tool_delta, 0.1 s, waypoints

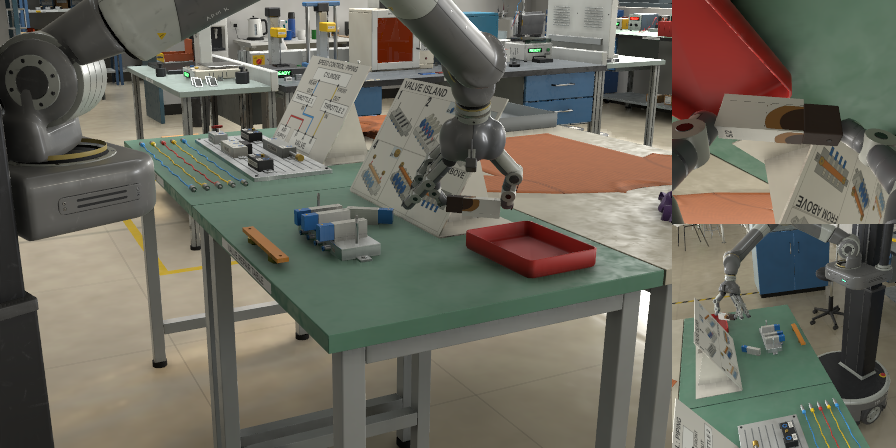R 243 381 1443, 8 92 39, -98 -1 22, 94, tips 0 -64 176, 30 113 167, 0 54 178, -30 105 171. Camera 1289, 0 29 96, 100 1 0

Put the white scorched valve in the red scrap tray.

R504424516510497519485t500504500i500500500m500492500r500501500
